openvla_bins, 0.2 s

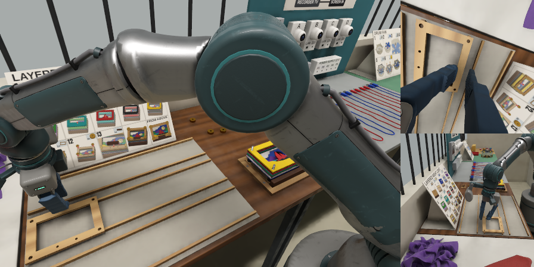R -334 148 527, -12 70 70, -48 -66 58, 22. Base. Camera 503, 5 -81 -59

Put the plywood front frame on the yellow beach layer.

128 136 134 127 128 129 61 128 128 128
